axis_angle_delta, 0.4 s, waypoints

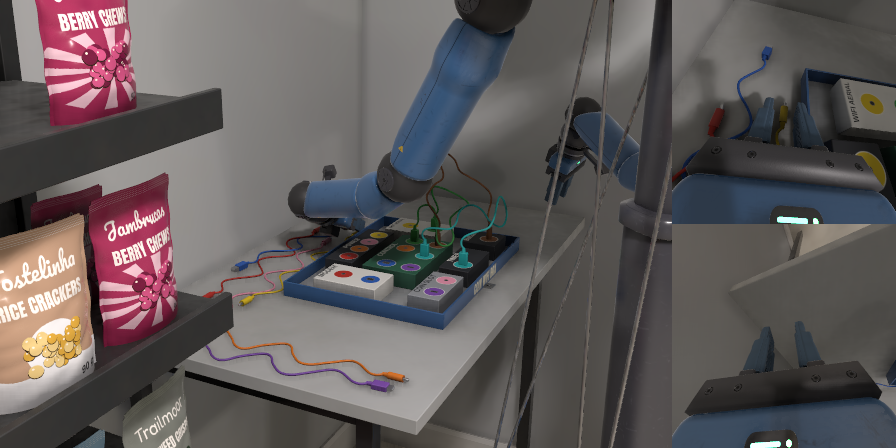R 550 -263 880, 39 -4 -92, -43 87 -22, 32. L 661 203 832, 54 -68 -50, -78 -62 0, 30. Base. Camera -1048 900 1468, 88 -34 -33, -36 -93 -1

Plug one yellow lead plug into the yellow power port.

right position: 0.0 0.0 0.0
left position: 0.1 -0.1 -1.4; rotation: 0.94 0.15 0.30 0.1
base: 0.0 0.0 0.0
